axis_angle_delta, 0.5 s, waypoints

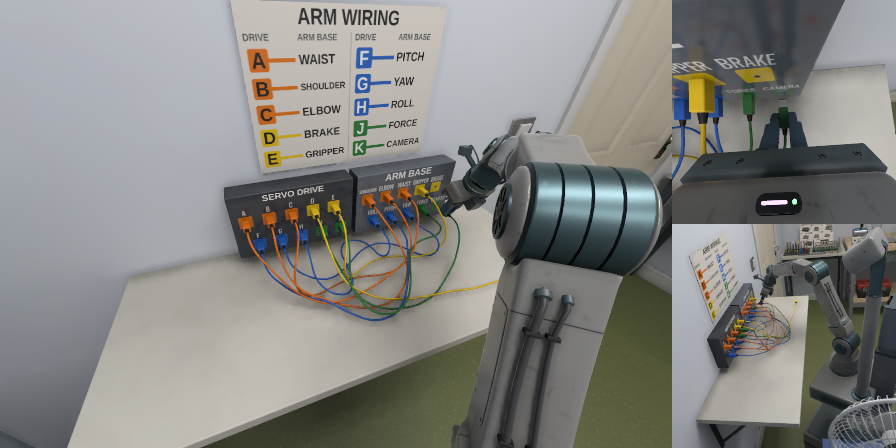R 659 -82 68, 44 21 -87, 44 -90 0, 13. Base. Head 6 36. Camera 11 159 464, 81 9 -58, 11 -99 0

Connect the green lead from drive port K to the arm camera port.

position: 1.9 0.8 -0.2; rotation: 0.98 0.20 0.04 0.3; gripper: 0.4
base: 0.0 0.0 0.0
